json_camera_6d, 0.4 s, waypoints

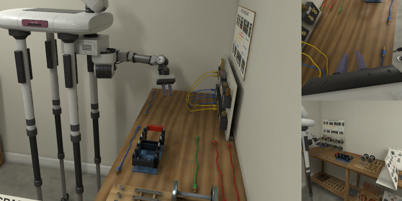R 105 -38 1718, 15 94 -29, -96 7 -27, 25. Base. Camera 717, 4 -93 -37
{"arm": {"position": [0.105, -0.038, 1.718], "rotation": [0.230, -0.320, -0.919, -0.962, 0.071, -0.265], "gripper": 0.025}, "base": [0.000, 0.000, 0.000]}

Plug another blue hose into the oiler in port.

{"arm": {"position": [-0.004, -0.021, 1.731], "rotation": [-0.123, -0.323, -0.938, -0.979, -0.116, 0.168], "gripper": 0.025}, "base": [0.000, 0.000, 0.000]}
